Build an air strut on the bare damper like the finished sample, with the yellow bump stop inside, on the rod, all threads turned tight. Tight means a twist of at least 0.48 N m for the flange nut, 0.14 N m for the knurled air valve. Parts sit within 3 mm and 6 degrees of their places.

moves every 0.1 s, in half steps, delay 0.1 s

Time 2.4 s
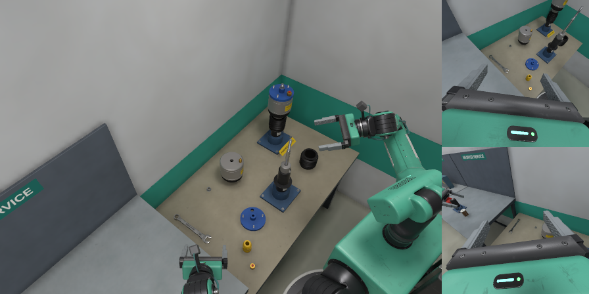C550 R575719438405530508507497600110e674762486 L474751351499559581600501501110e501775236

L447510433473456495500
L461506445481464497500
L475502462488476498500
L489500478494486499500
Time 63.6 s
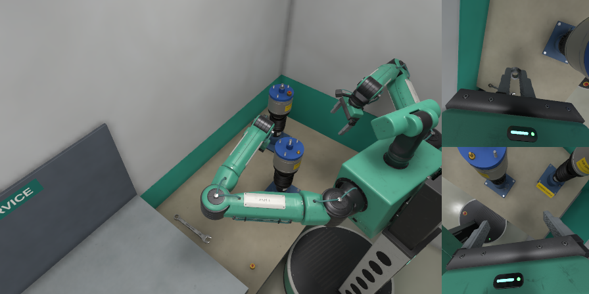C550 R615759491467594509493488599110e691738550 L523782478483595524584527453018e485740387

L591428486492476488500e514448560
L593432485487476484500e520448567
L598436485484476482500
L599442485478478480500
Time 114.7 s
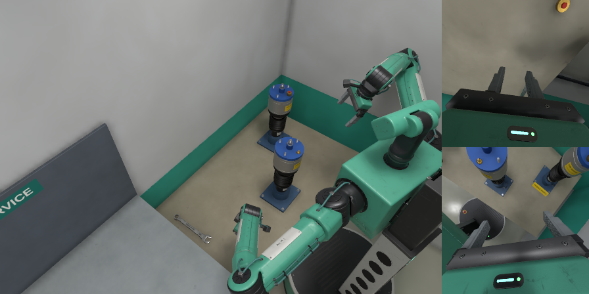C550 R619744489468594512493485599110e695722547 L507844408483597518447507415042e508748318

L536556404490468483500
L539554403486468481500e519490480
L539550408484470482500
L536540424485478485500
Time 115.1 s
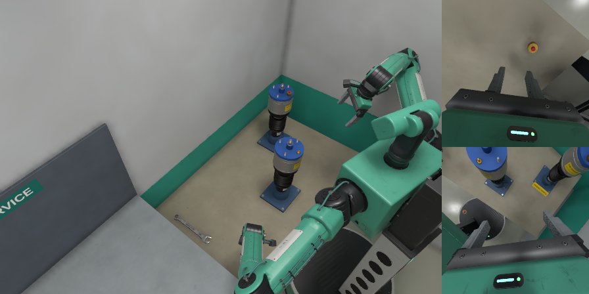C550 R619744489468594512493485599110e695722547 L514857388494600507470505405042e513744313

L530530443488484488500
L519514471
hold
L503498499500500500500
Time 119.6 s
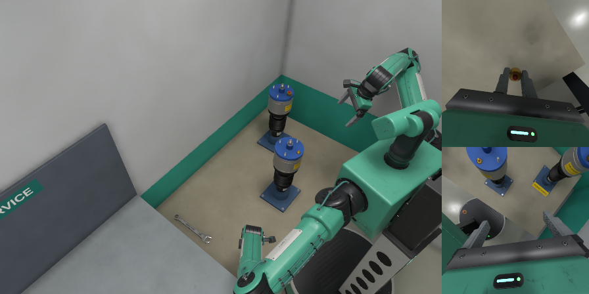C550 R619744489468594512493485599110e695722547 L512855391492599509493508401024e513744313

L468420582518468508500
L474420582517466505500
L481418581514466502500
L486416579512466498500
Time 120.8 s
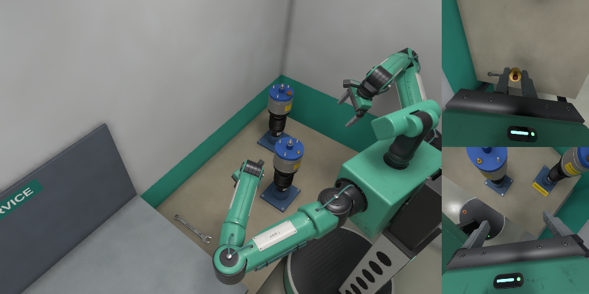C550 R619744489468594512493485599110e695721547 L507803440480596521564529429024e494751340

L564420553509462493500
L575426549508464492500
L582428543506466492500
L586432538504468491500e485458613
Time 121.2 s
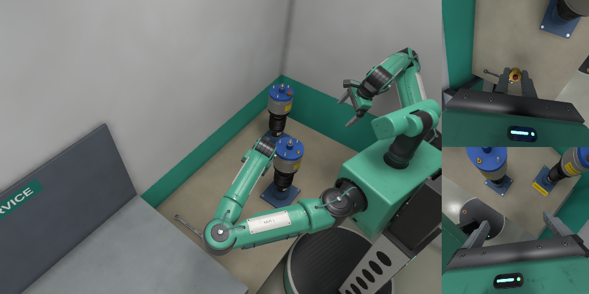C550 R619744489468594512493485599110e695721547 L520786451480596521582528451024e487746360

L593436533503468488500e494452612
L597440528499470487500e504446614
L600446525494472484500e512446616
L604450522490474483500
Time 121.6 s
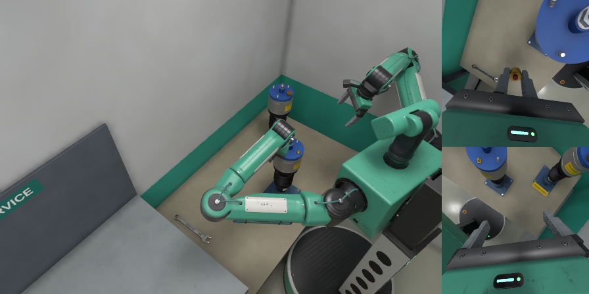C550 R619744489468594512493485599110e695721546 L539773459483597518593522471024e485736384

L609454520486474481500
L610458516484478480500
L600468516485482483500
L579478518488488486500e532474574
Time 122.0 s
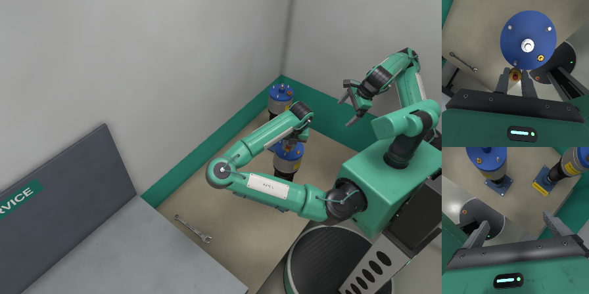C550 R619744489468594512493485599110e695721546 L561763463494600506599507487024e491725408

L550488515493492491500e522484546
L523494507e511492520
hold
hold
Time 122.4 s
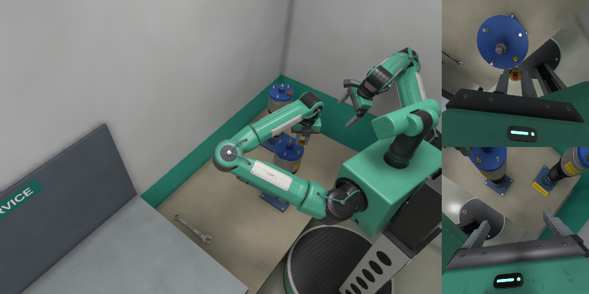C550 R619744489468594512493485599110e695721547 L573760466500600500600500494024e496721419

hold
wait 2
L500500496
hold
hold
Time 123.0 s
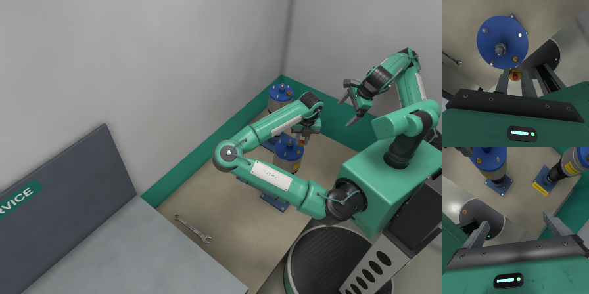C550 R619744489468594512493485599110e695721546 L573761466500600500600500493024e496721419

hold
L501518503
L502536505
L501544507
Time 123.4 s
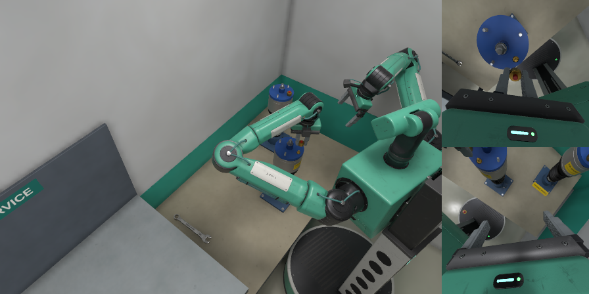C550 R619744489468594512493485599110e695721546 L573762466500600500600500494024e496722419

L502538505
L502532501
L501524498
L501518498
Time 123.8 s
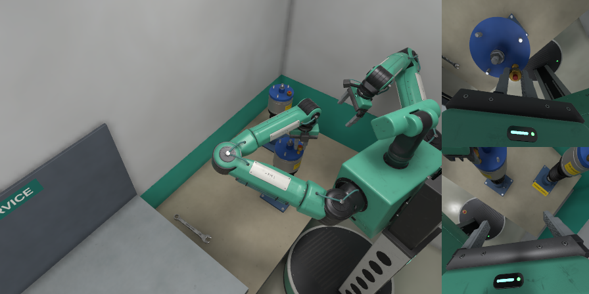C550 R619744489468594512493485599110e695721546 L573771468500600500600500493024e495726421

L501514498
L501508498
hold
L502500496
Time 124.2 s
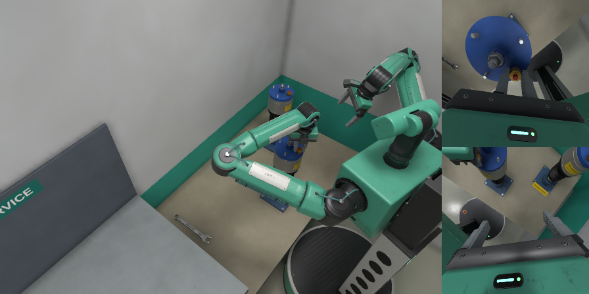C550 R619744489468594512493485599110e695721546 L573774468500600500600500494024e495728421

hold
hold
L501504498
L501508498500508500500
L501506498500548500500
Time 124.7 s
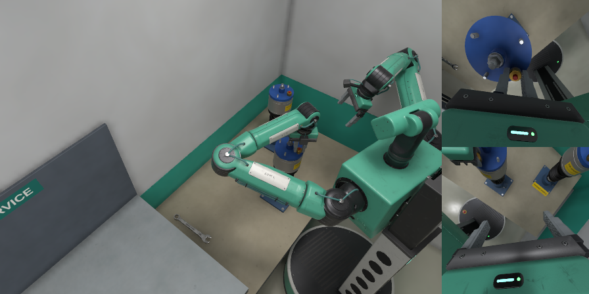C550 R619744489468594512493485599110e695721546 L573774468500600500600500494024e495728421

L501506498500590500500
L501506498498610499500e498530510
L501506498498614499500
L501506498500612500500
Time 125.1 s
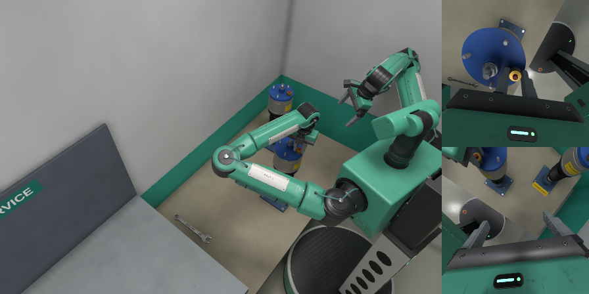C550 R619744489468594512493485599110e695721547 L573775468500600500583500445024e494732422

L501506498500606500500
L500504500500604500500e501528509
L500504500498604499500
L500504500498604499500e497500497
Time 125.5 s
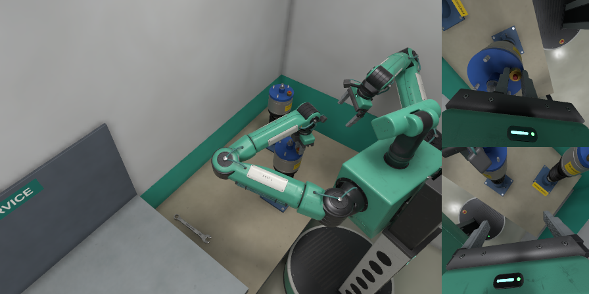C550 R619744489468594512493485599110e695721547 L573775468500600500520500402024e494738424

L500504500500604500500e500492496
L500504500500604500500
L500504500500606500500e500516504
L500504500500604500500e501494498
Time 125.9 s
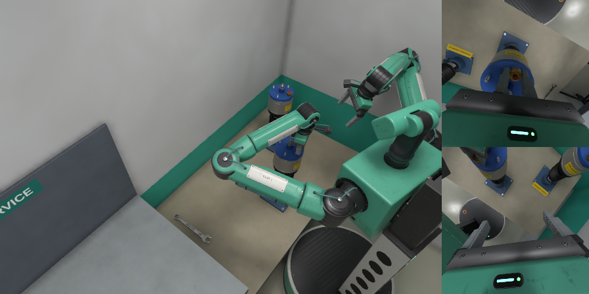C550 R619744489468594512493485599110e695721546 L573775468500600500448500414024e494738424

L500502500500604500500
L502502501500604500500e500512504
L502502501500604500500e500500500
L502502501500604500500e499494497
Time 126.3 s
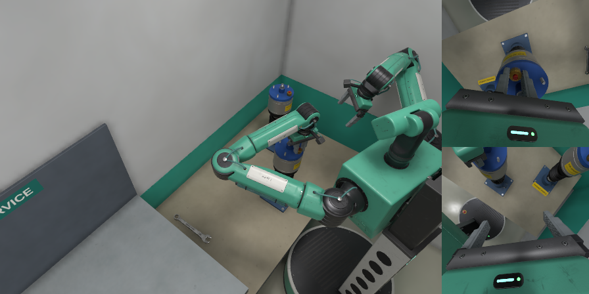C550 R619744489468594512493485599110e695721547 L573775468500600500404500473024e494739424

L502502501500604500500
L502502501498604499500
L502502501498598499500e502524510
L502502501500564500500
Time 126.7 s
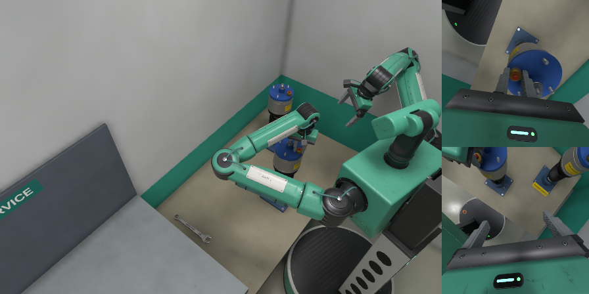C550 R619744489468594512493485599110e695721547 L573775468500600500411500545024e494740425

hold
hold
L502500501501502498500
hold
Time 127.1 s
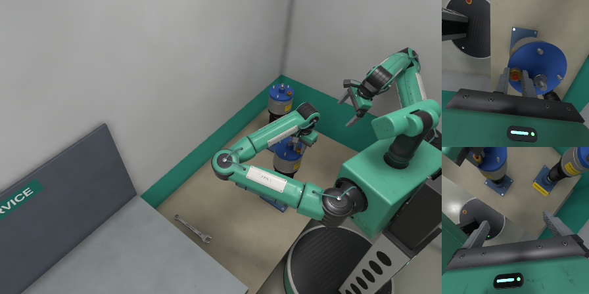C550 R619744489468594512493485599110e695721547 L572775468500600499426500568024e494741425

hold
L502502501500500500510
hold
hold
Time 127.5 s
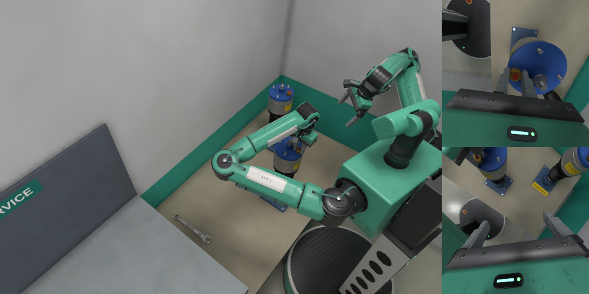C550 R619744489468594512493485599110e695721547 L572775468500600500427500568024e494741425

hold
L502496496502492501500
L502498496502454501500
L501498498500412500500e500482494
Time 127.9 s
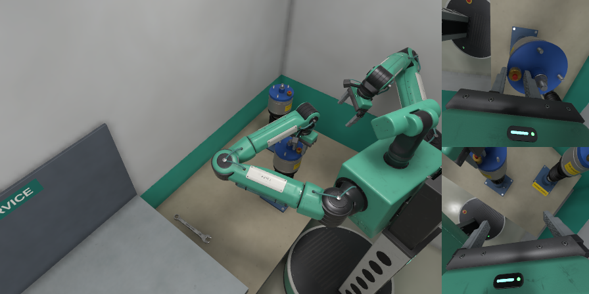C550 R619744489468594512493485599110e695721547 L573775468500600499427500568034e494741425

L501498498500390500500
L501498498502384501500e498472488
L501498498502384501500
L501498498500386500500e500472489
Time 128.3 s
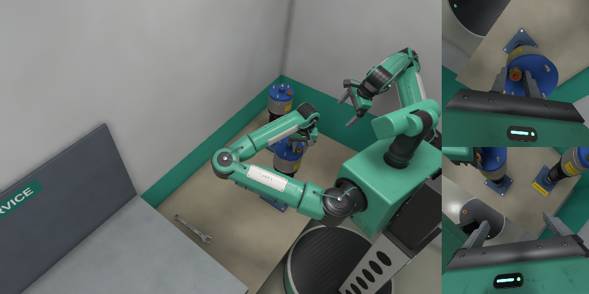C550 R619744489468594512493485599110e695721547 L573775468500600500400500501034e494737424

L501500498500386500500
L501498498502384501500
L501498498502386501500e502472490
L501498498502386501500
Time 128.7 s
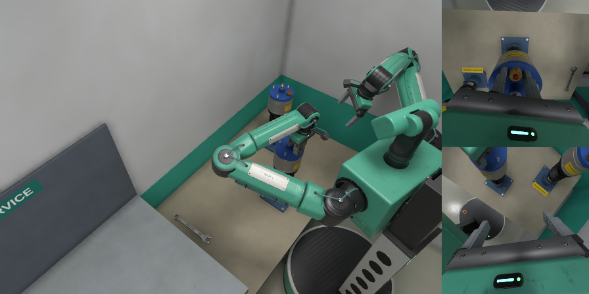C550 R619744489468594512493485599110e695721547 L573775468500600500425500434034e494731422

L501498498502384501500e503470488
L501500498500384500500
L501498498500386500500e504474491
L501498498502386501500
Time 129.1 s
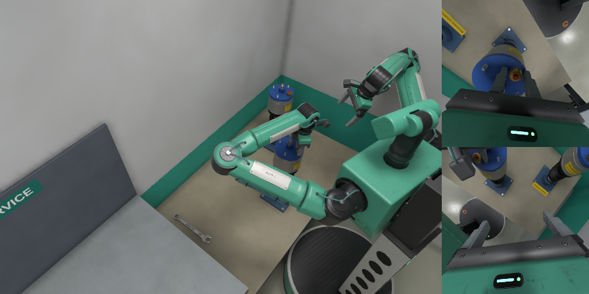C550 R619744489468594512493485599110e695721546 L573775468500600500509500400034e495725420

L501498498502386501500e507468490
L501500498502386501500
L501498498502386501500
L502498496502384501500e510470491
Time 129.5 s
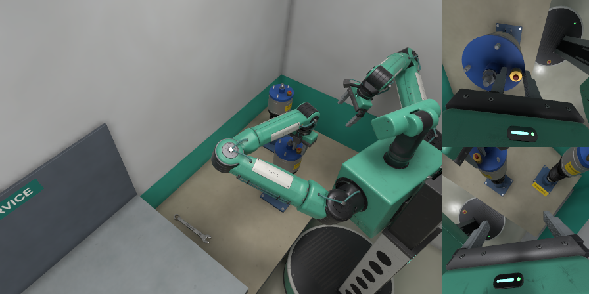C550 R619744489468594512493485599110e695721547 L573775468500600500573500432034e496718417

L501498498502384501500
L501498498499386502500e511462489
L501498498499386502500
L501498498502386501500
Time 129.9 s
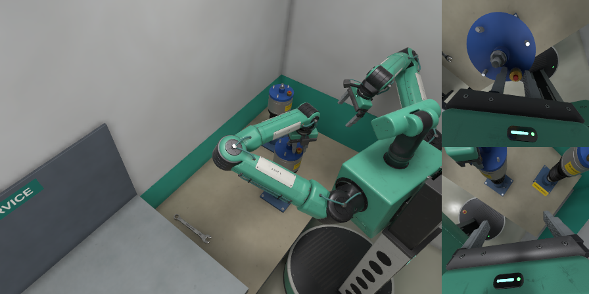C550 R619744489468594512493485599110e695721547 L573775468500600500598500519034e498711415

L501500498502386501500e514466488
L499498497502388501500
L501498498501412503500
L502498496499440502500
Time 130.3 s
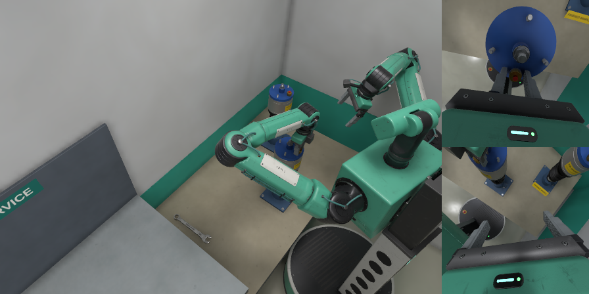C550 R619744489468594512493485599110e695721546 L573775468500600500553500585034e501703413

L501500498500464500500
L501498498500478500500
hold
hold
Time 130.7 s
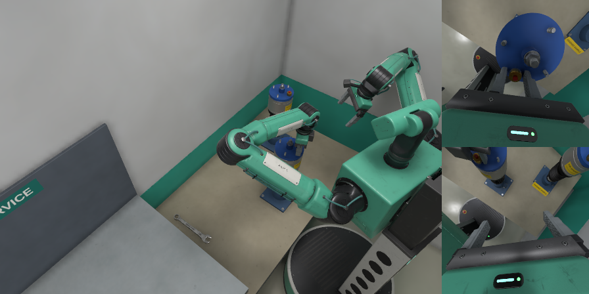C550 R619744489468594512493485599110e695721546 L573775468500600500523500597034e503701412

hold
L501500498500500500476
hold
hold
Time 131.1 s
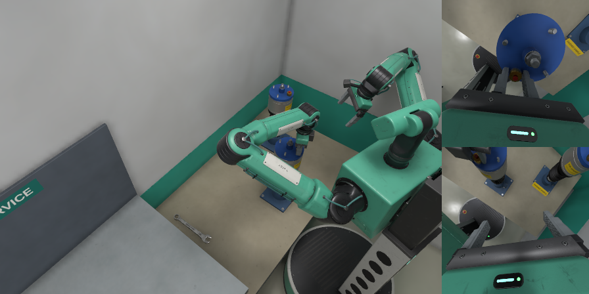C550 R619744489468594512493485599110e695721546 L573775468500600500522500597024e503701412

hold
L501498498500524500500
L501498498500568500500
L501498498501600498500e485532509
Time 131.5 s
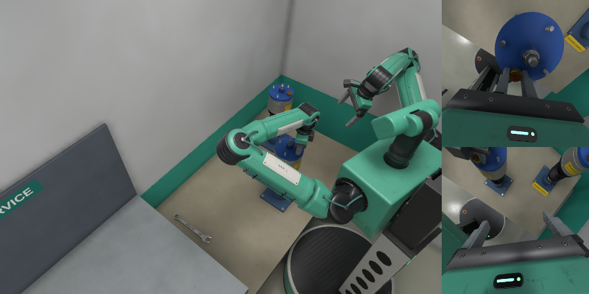C550 R619744489468594512493485599110e695721546 L573775468500600500534500594024e503701413

L501498498499610497500
L502498496498610499500
L502498496498612499500
L502498496498612499500e487534510
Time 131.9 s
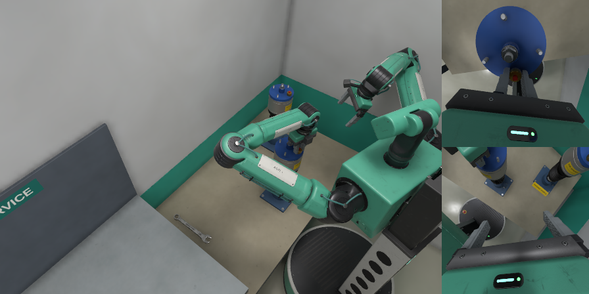C550 R619744489468594512493485599110e695721547 L573775468500600500591500541024e499708415

L502498496498612499500
L502498496498612499500
L500498496498612499500e492532510
L499498497499612497500
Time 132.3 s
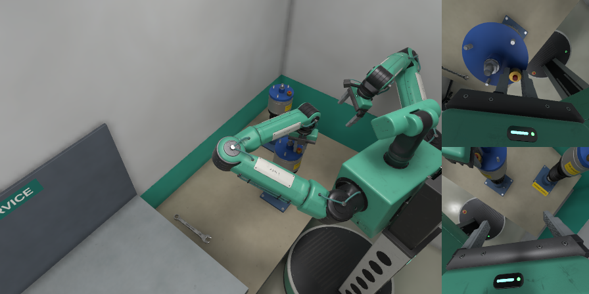C550 R619744489468594512493485599110e695721547 L573775468500600500593500462024e497716417

L499498497498612499500
L499498497498610499500e495530511
L499498497498610499500
L499498497498612499500
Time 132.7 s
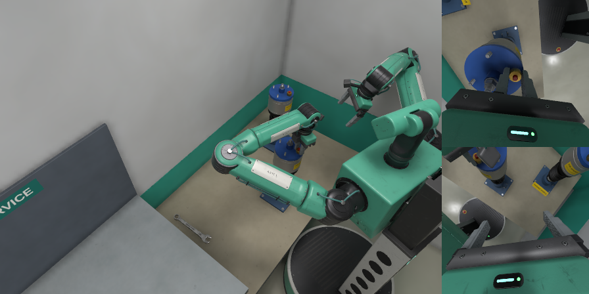C550 R619744489468594512493485599110e695721546 L573775468500600500537500407024e496722419

L498498499498612499500e496528509
L498498499498612499500
L498498499498612499500
L500498500500612500500e498528510
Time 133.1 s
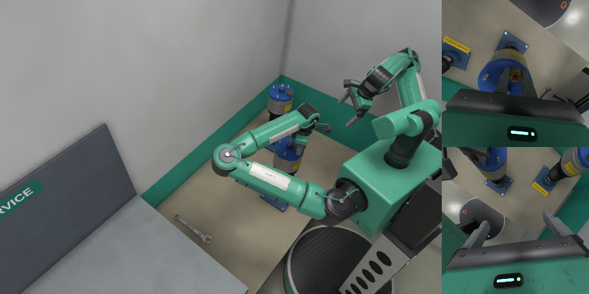C550 R619744489468594512493485599110e695721547 L573775468500600500467500406024e495728420

L500498500500612500500
L499498502500612500500
L499498502500612500500e502528512
L501498503500612500500
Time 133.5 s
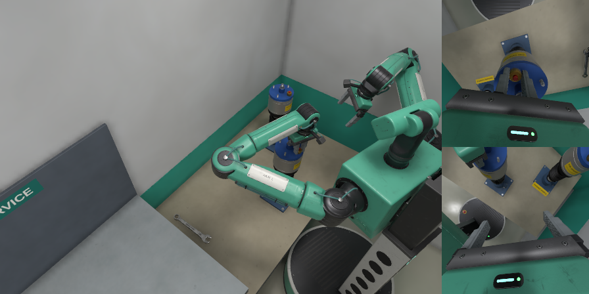C550 R619744489468594512493485599110e695721547 L573775468500600500405500469024e494734423

L501498503500612500500
L501496503500612500500e501522509
L501496503500612500500
L504496502500586500500
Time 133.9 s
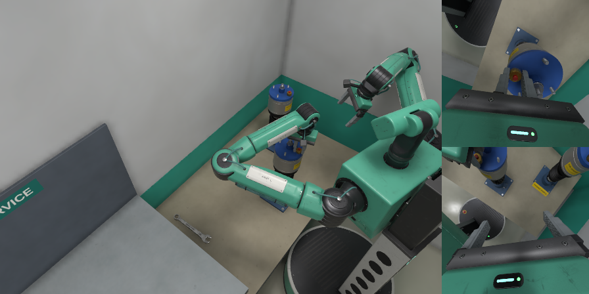C550 R619744489468594512493485599110e695721547 L572775468500600499408500538024e494740425

L504496502501544498500
hold
hold
hold
